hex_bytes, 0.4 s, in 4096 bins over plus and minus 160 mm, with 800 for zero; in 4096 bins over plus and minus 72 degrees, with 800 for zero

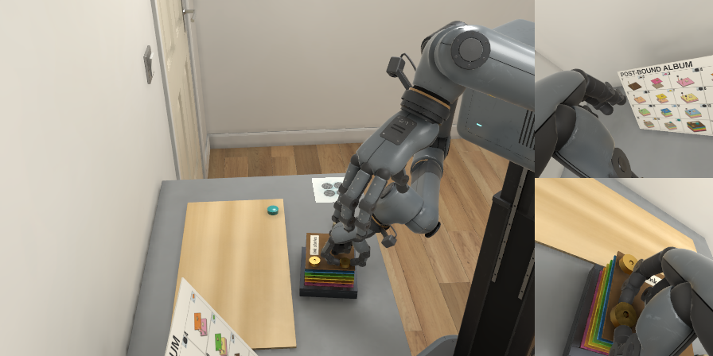R 156 923 957, 1 100 -1, -95 1 32, 10, tips 16 28 108, 25 63 109, 6 45 64, -14 43 56. L 139 491 635, 0 100 0, 79 0 61, 96, tips 17 13 122, 29 -106 123, 6 -107 125, -18 -107 121. Base. Camera 1858, -2 58 82, 100 3 0

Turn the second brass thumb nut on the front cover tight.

81A8297D480C803479D8D7F87AC80680885380E8008008007FF7F1810800800800800800800000800800800800800800800800800800800800800800800
